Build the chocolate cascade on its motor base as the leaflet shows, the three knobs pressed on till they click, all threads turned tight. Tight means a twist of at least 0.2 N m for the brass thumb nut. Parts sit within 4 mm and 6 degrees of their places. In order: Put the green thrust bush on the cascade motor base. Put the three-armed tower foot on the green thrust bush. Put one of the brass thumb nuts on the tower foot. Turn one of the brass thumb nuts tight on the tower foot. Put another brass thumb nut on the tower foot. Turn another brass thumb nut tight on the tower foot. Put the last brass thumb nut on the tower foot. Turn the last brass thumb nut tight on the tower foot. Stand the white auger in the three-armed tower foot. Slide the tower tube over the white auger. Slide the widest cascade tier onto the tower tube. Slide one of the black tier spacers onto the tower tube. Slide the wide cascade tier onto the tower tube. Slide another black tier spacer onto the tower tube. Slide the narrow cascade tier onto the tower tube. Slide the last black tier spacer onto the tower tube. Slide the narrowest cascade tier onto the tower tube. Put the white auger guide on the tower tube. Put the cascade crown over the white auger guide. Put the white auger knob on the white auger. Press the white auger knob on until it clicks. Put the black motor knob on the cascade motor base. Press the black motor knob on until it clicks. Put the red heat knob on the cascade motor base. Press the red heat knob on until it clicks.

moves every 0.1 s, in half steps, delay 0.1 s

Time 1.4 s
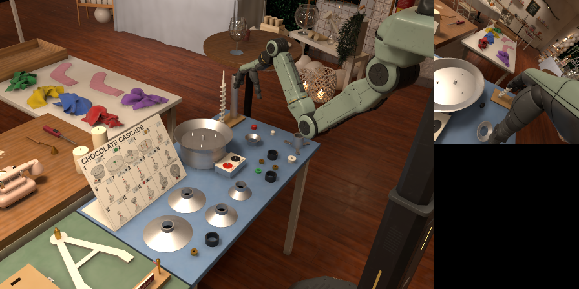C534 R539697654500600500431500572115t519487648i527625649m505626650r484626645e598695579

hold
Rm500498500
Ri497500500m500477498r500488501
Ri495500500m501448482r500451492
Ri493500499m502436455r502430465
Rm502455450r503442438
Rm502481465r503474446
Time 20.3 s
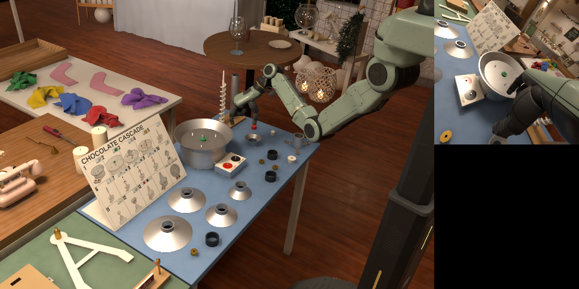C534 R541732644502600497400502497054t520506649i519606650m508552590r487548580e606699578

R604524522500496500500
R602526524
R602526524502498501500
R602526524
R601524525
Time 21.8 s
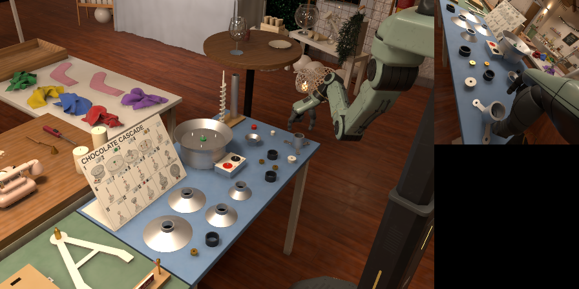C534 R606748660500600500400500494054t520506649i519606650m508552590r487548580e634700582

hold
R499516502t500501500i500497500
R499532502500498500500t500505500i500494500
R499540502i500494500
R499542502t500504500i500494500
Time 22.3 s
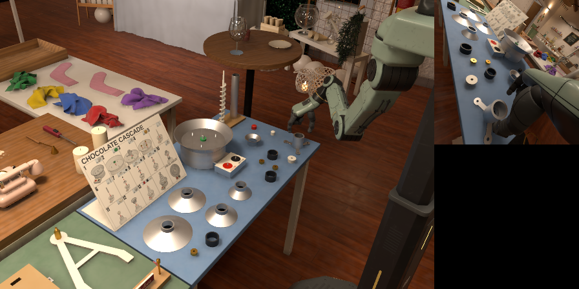C534 R606752660500600500400500493049t520509649i519602650m508552590r487548580e633700582

R500538500t500504500i500494500
R501528498t500504500i500495500
R501514498t500504500i500495500
R500504500t500504500i500495500
Rt500504500i500495500
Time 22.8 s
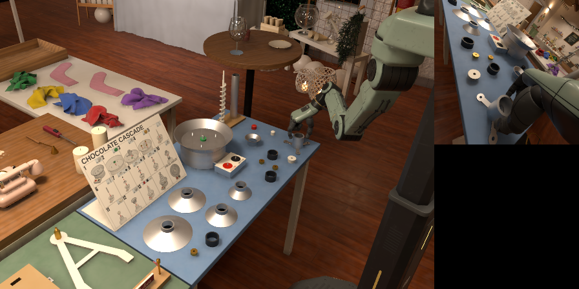C534 R606760661500600500400500493038t520515649i519593650m508552590r487548580e633700582

Rt500504500i500495500
Rt500504500i500496500
Rt500504500i500501500
Rt500504500i500501500
Rt500505500
Rt500503500i500496500m500500499
Rt501509499i501489499m500500497r500500497
Rt501516497i502483497m500499496r500500496
Rt501517497i502483497m500500496
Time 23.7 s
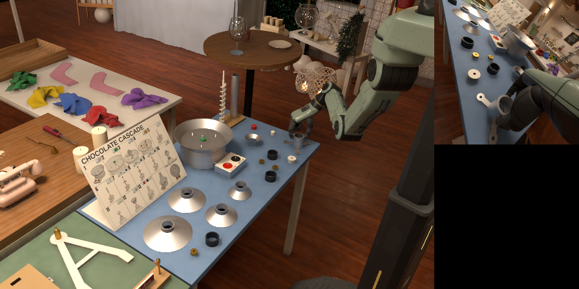C534 R606760661500600500400500493029t519522649i520589650m508552589r487548579e633700582

R500498500t501519496i502481496m500500496r500500496
R498488499m500500496
R491476499m500500496r500500497
R472468495m500500496r500501497
R451464491
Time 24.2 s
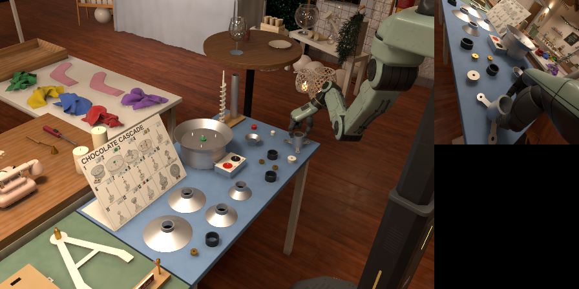C534 R604757660500600500400500494028t520523649i519588650m508552581r487548573e632700581

R429458488m500500496r500501497
R415452486
R410450482m500501498r500501497
R410448482
R410448482m500502499r500501498
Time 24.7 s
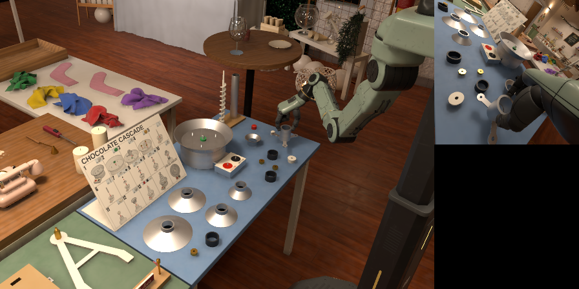C534 R586746657501600500400501493028t520523649i519588650m508553577r487550569e625701580

R410450482
R409452484
R409450484
R409450481
R408454479
